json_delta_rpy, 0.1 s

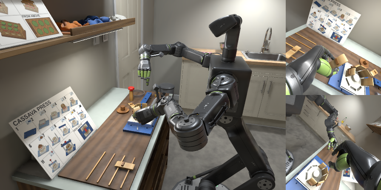R 439 -16 279, -7 25 -96, -25 93 26, 13, tips 15 27 124, 15 67 126, 6 44 74, -10 41 66, -22 39 60. L 433 163 159, 39 -70 -60, -78 -60 19, 17, tips 15 -24 124, 15 -69 125, 7 -45 63, -10 -42 56, -22 -42 51. Base. Camera 161 1078 699, 25 -88 -40, -96 -27 0

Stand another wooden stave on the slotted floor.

{"left": {"position": {"x": 0.3, "y": -22.0, "z": 7.3}, "rotation": {"roll": -1.8, "pitch": -3.2, "yaw": -3.1}, "grip": 0.02}}
